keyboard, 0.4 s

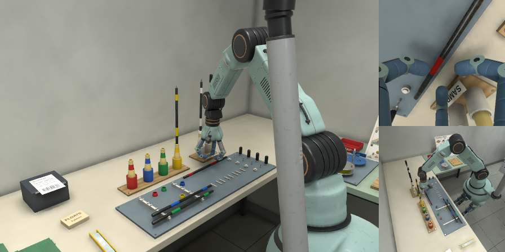R 97 569 1228, 0 100 0, -72 0 70, 37, tips 0 -26 133, 23 13 133, -23 13 132. Base. Camera 603, 0 33 94, 100 -1 0

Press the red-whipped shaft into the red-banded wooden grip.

> d1 f16 w1 x10 thumb 0 5 0 index -4 -3 0 middle 4 -2 1
